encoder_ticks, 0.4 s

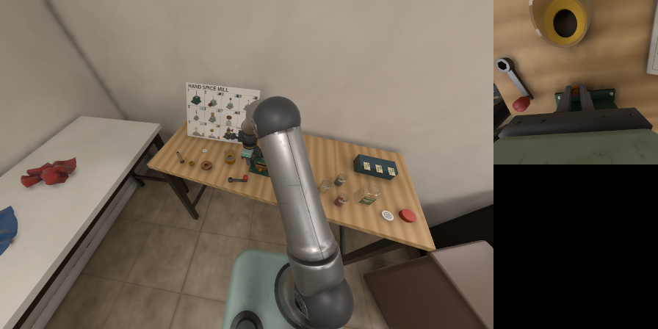R joints -31 45 -9 92 10 44 116, 559 234 27, 0 0 -100, 99 -16 0, 16. Torso joints 550. Base. Head 9 51. Camera 8 162 696, 62 9 -78, 15 -99 0
1698,2559,1941,3094,2159,2548,3373,16,550,0,0,2048,2147,2632

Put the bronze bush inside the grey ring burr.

1698,2466,1921,3076,2144,2659,3370,0,550,0,0,2048,2147,2632
